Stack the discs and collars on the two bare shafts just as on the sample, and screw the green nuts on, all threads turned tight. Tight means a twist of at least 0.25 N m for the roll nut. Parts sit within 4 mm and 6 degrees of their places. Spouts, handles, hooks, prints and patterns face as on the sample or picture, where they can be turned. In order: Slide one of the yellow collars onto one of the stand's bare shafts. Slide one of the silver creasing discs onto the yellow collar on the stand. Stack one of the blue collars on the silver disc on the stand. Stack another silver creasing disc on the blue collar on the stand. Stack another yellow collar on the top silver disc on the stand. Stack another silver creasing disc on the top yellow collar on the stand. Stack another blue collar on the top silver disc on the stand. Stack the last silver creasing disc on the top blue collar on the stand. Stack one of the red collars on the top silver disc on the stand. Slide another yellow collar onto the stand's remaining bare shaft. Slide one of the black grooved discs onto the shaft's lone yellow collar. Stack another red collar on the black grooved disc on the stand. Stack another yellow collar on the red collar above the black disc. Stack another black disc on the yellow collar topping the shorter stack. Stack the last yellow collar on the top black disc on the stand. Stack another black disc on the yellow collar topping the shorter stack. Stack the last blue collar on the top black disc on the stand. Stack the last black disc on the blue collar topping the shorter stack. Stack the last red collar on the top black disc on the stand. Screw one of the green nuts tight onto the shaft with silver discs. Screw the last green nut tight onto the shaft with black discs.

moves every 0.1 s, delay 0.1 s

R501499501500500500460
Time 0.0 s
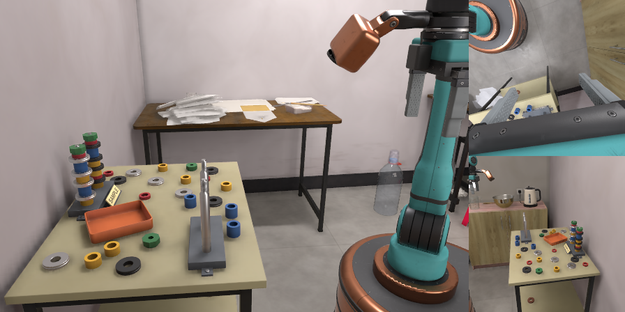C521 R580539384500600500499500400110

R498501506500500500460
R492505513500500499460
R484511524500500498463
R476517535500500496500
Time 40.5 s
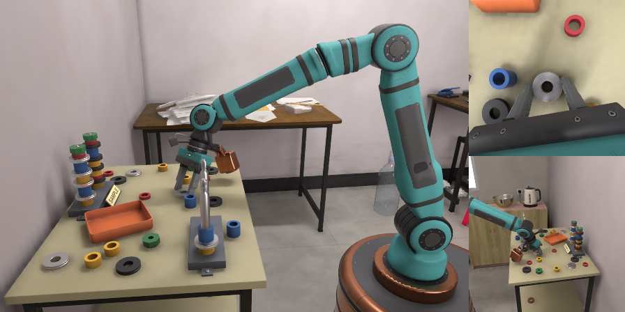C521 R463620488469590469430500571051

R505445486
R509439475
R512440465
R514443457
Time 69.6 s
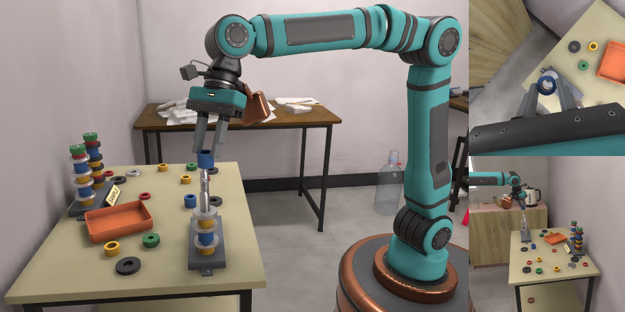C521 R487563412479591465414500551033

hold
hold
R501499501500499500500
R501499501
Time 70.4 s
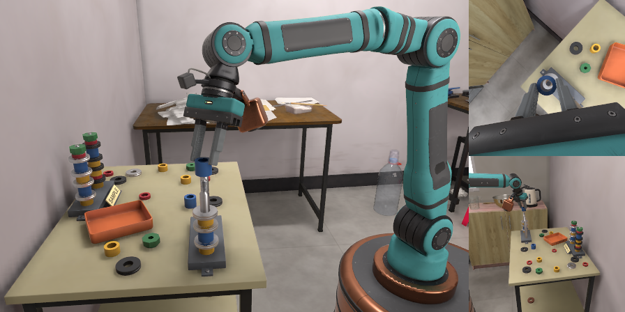C521 R486566411480591465414500550033

R501520501
R501523501
R501524501
R501526502
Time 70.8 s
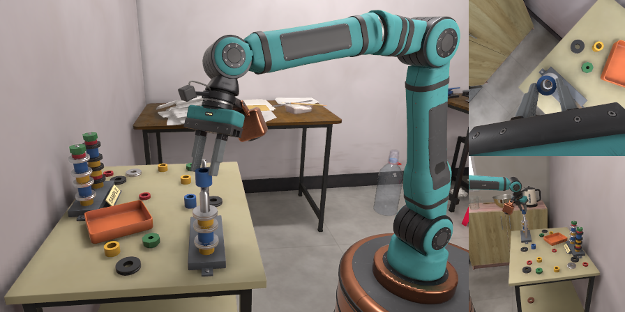C521 R486572411480591465414500550033

R501527501
R501528501
R501525501
R501520501
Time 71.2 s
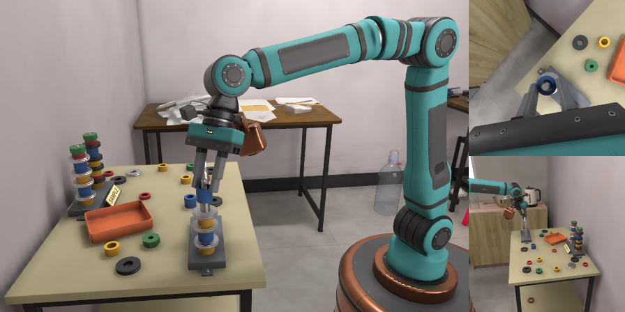C521 R486582411480591465414500550033

R501513501
R501507501
hold
R501500501500500500513
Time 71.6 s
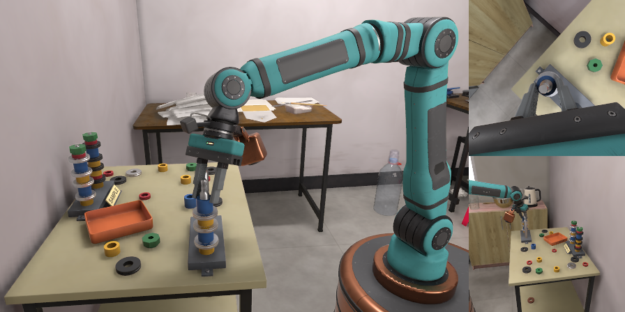C521 R486587411480591465414500550033

hold
hold
hold
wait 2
R503488506
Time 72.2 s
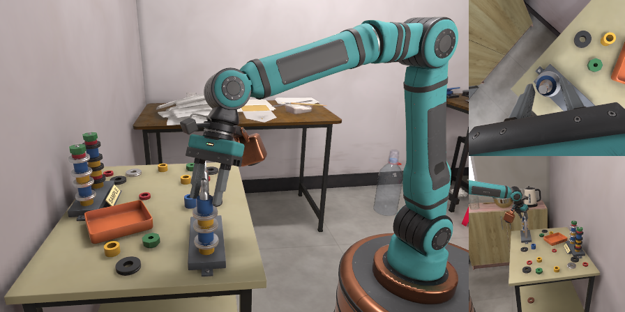C521 R486587411480591465414500550046

R505477512
R507463521
R507455530500500500520
R502452540
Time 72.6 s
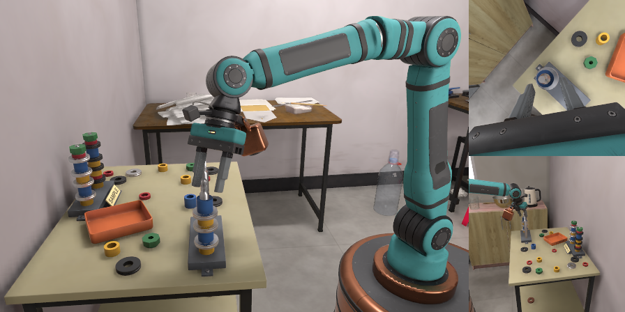C521 R487580415480591465414500550046

R497454548500500501500
R489463555
R482473559
R475485561
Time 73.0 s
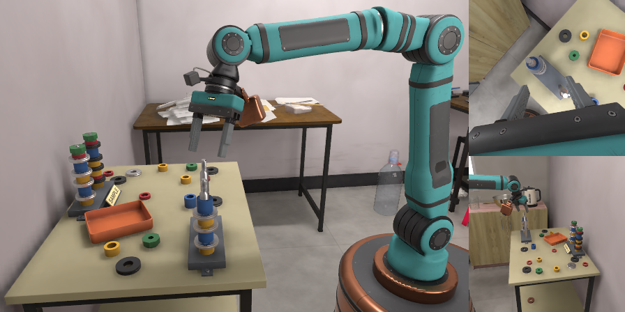C521 R486566430479591465414500550066

R470495562499500500500
R466504560
R463511558
R462517555
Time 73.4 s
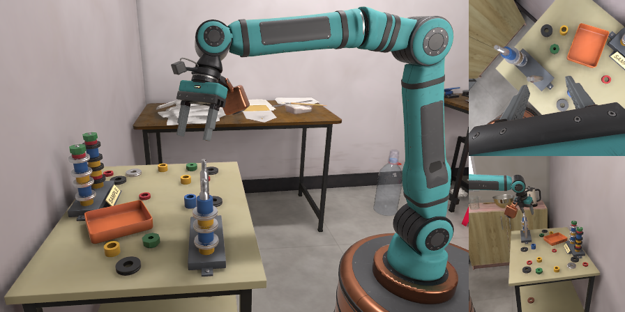C521 R476565450479591464413500550066

R461521554500501501500
R461523553
R461524552
R460524552
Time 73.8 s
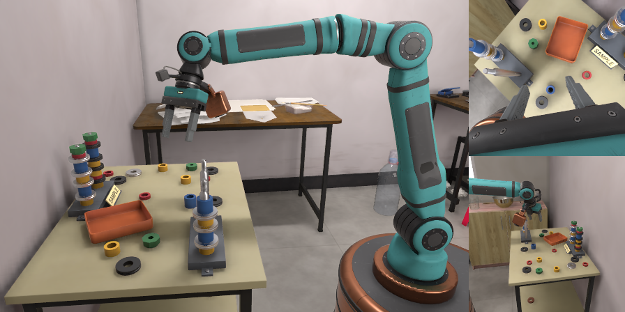C521 R463572468479591463414500550066

R460525552
R460525551
R460525551499500501500
R460525551
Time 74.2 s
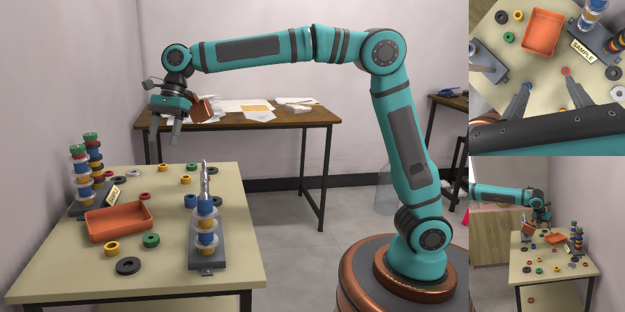C521 R449580485479591463414500551066

R461525551
R461525550
R461526550
R461528550
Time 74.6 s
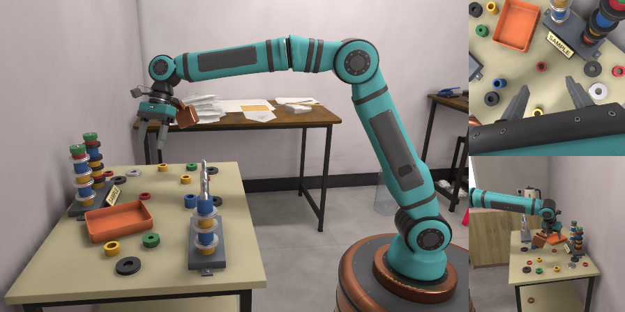C521 R436589501478590462414500550066

R461529549
R463529547
R466529543
R472528537
